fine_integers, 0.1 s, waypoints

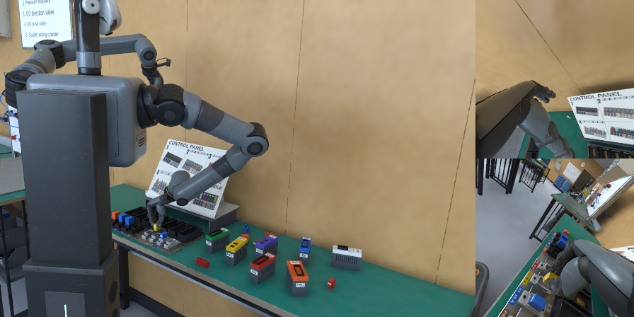R 350 -108 83, 1 4 -100, 53 85 4, 8, tips 16 32 123, 24 55 125, 6 57 124, -13 42 57. L 606 -51 551, 0 0 -100, -100 0 0, 96, tips 17 13 122, 29 -106 123, 6 -107 125, -18 -107 121. Base. Camera -993 -452 694, 97 2 -24, 4 -100 4
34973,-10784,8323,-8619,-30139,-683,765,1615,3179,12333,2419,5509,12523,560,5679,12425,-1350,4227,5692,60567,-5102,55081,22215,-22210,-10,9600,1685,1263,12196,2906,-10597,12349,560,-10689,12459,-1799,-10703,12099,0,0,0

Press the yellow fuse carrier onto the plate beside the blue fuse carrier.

35250,-10347,7110,-8809,-30156,-739,0,2159,6646,10740,2222,3433,11519,560,4098,11633,-1328,4150,5745,60460,-5206,55108,22216,-22215,-3,9600,1684,1263,12196,2906,-10597,12349,560,-10689,12459,-1799,-10703,12099,-48,-1,-7
